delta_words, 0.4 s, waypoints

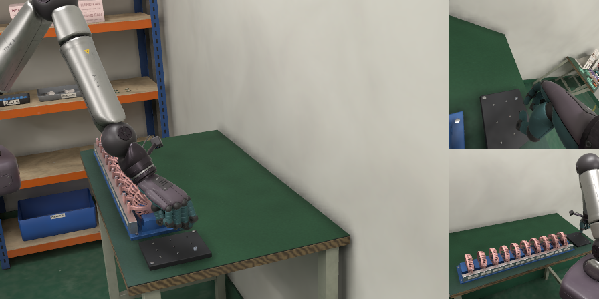R -139 569 1121, 0 100 1, 90 1 -44, 5, tips 18 33 106, 18 63 108, 6 43 74, -10 41 66, -21 39 60. Base. Camera 1408, -2 32 95, 100 5 0

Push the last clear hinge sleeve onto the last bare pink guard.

R right 43 down 49 near 12 tipnear 1 open 1t500500500i501501500m500500500l501500499
